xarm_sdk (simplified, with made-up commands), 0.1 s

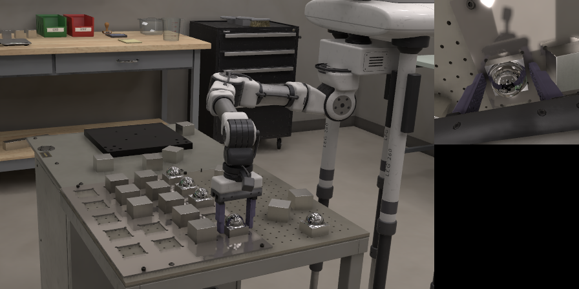R 734 300 22, 0 1 -100, 100 1 0, 66. Base. Camera 1393 1458 619, -44 -85 -29, -89 45 4
arm.set_servo_cartesian([734.1, 300.2, 21.9, 180.0, -0.3, 90.4])
arm.set_gripper_position(514)
base.move(0.0, 0.0, 0.0)

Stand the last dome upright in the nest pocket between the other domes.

arm.set_servo_cartesian([734.0, 300.2, 38.9, 179.9, -0.3, 90.3])
